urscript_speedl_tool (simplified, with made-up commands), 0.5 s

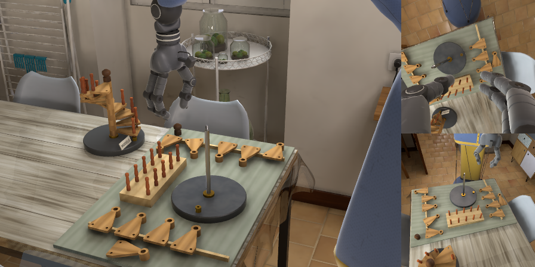R -94 600 1312, 0 100 0, -70 0 -71, 55, tips 0 -41 177, 15 36 178, -15 36 178. Base. Camera 1735, -1 46 89, 100 3 0

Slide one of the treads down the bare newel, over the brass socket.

speedl(in_tool([0.002, 0.008, 0.000, 0.00, 0.00, 0.00]), a=5)
rq_move(173)
set_thumb([0.000, 0.018, -0.001])
set_index([0.000, -0.001, -0.001])
set_middle([0.000, -0.001, -0.001])
set_base([0.001, -0.026, 0.049])
